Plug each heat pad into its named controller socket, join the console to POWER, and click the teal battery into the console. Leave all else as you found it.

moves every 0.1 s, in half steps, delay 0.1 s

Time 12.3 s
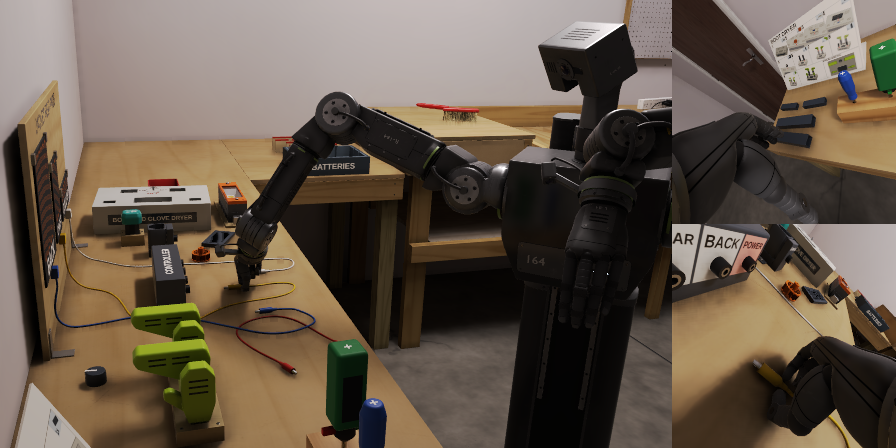C518 R453655610500600500471500596005t515527591i515552591m505537563r492534556l482533550e506553604 L574579435500600500546500589081t513510603i518411604m503410605r489410602l476412586e661529464

R505498503
Rt500503500i500495500
Rt500499500i500497500
R503496499t500499499i500498499m500500499r500500499
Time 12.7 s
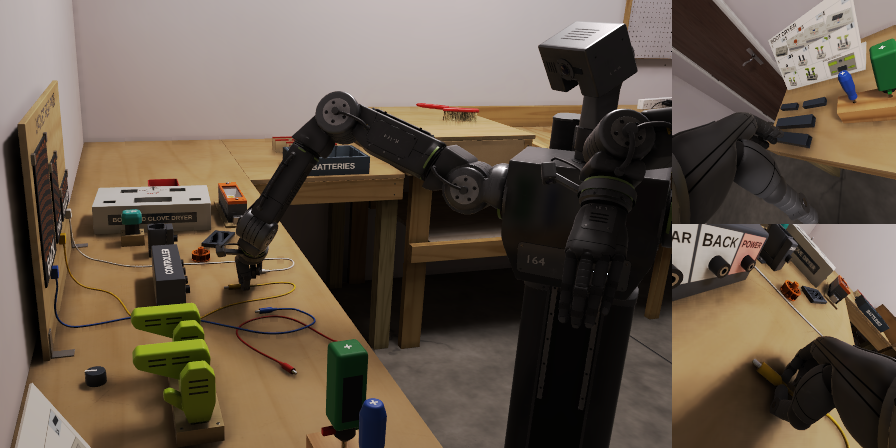C518 R453655610500600500471500596000t515532591i515548592m505537563r492534556l482533550e506553604 L574579435500600500546500589081t513510603i518411604m503410605r489410602l476412586e661529464

R503484499t501502497i501497497m500500497r500500498l501500498
R502466496t501504497i501496497r500500497
R498436486t501506498i501495498m500500497
R490414469m500500497r500500498l501500498
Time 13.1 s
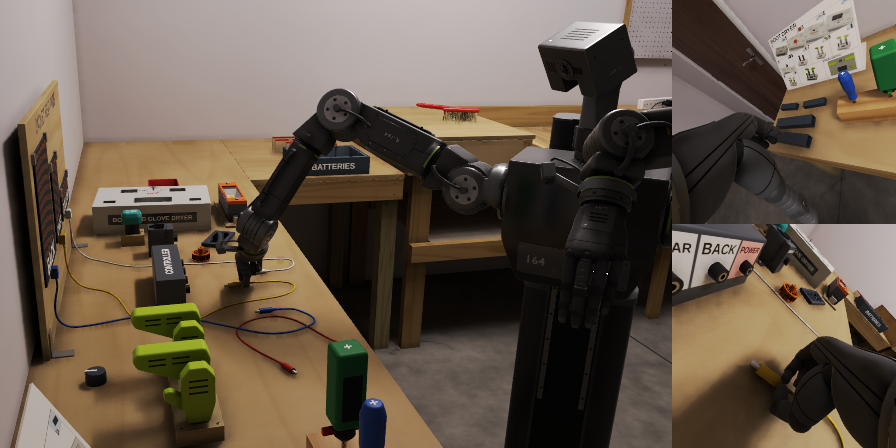C518 R453652610500600500471500596000t515531589i516546590m505537560r492534554l482533549e507552604 L574579435500600500546500589081t513510603i518411604m503410605r489410602l476412586e661529464

R478422439502502501500r500500498
R470448415t500505498m500500497r500500498l500500498
R466484409i501495498r500500498l500500498
R470508419500502500500t500505497m500500497r500500498l500500498e467542471
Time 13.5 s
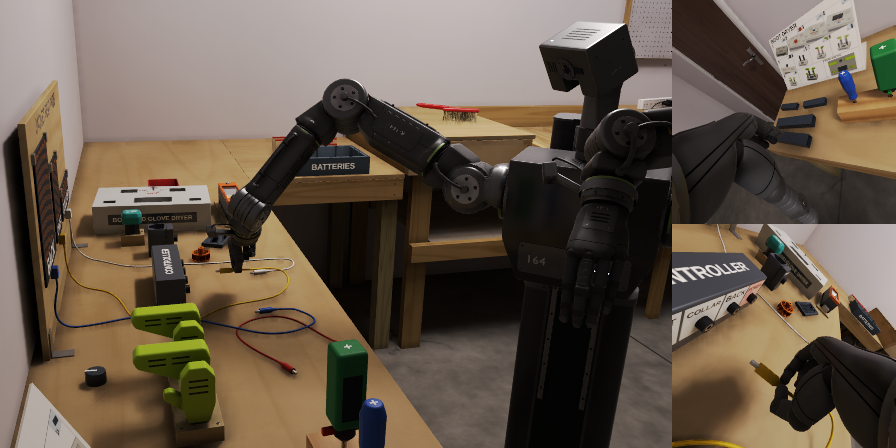C518 R448640597500600501472499596000t515532590i516546591m506537556r492534551l482533546e507549602 L574579435500600500546500589081t513510603i518411604m503410605r489410602l476412586e661529464

R482524445e472536471
R492528470t500506497m500500498r500500498l500500498e479526474
R500522487e486520487
Re494510495
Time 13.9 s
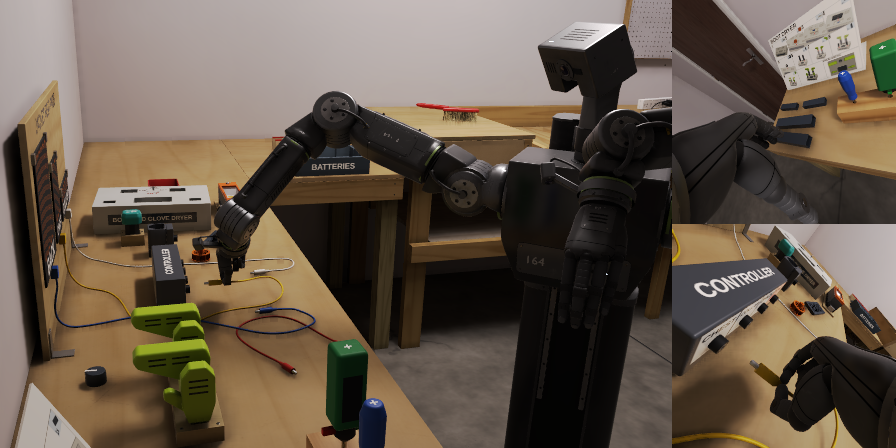C518 R445644590500600501473499596000t515532590i516546592m506537554r492533549l482533545e504553598 L574579435500600500546500589081t513510603i518411604m503410605r489410602l476412586e661529464

Rm500501499r500501499l500501499
hold
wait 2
Ri500494497r499501499l500501499
hold
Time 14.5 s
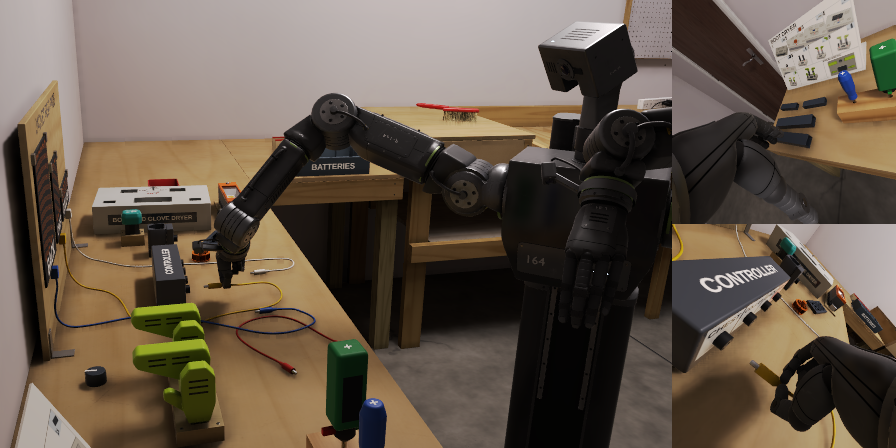C518 R445645590500600501472499596000t515532590i516546592m505538553r492534548l482534543e503554598 L574579435500600500546500589081t513510603i518411604m503410605r489410602l476412586e661529464

hold
hold
hold
R488500497499500502500
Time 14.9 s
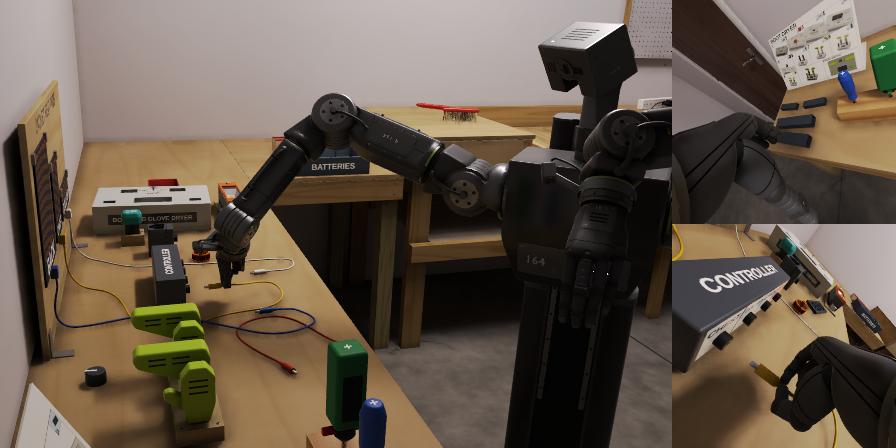C518 R445645590500600501472499596000t514532590i516546592m506538553r491535547l482535543e503554598 L574579435500600500546500589081t513510603i518411604m503410605r489410602l476412586e661529464

R475502492498502504500
R469502490497502505500
R473502492
R485500495
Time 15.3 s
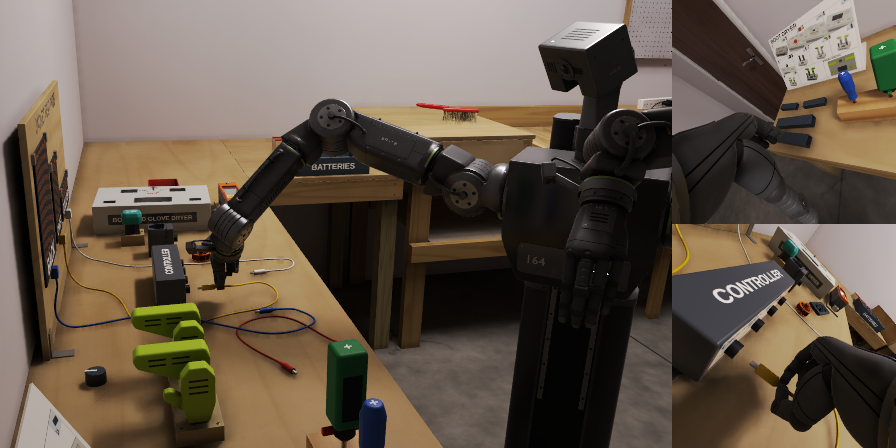C518 R441646589498600500473500596000t514532590i516546592m506538553r491535547l482535543e502557598 L574579435500600500546500589081t513510603i518411604m503410605r489410602l476412586e661529464

R494498499498500504500
hold
hold
hold
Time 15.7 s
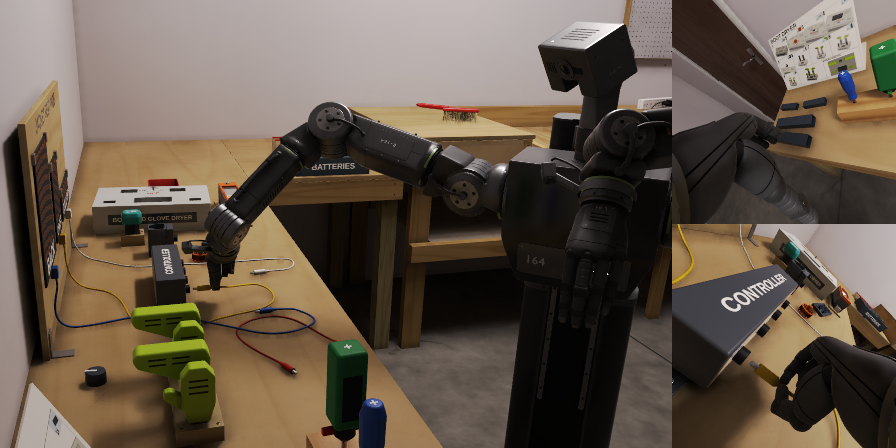C518 R440646588497600499473500596000t514532590i516546592m506538553r491535547l482535543e501559598 L574579435500600500546500589081t513510603i518411604m503410605r489410602l476412586e661529464

R496498498
R493498497e494504488
R489498495e493504483
R491498496e493504483
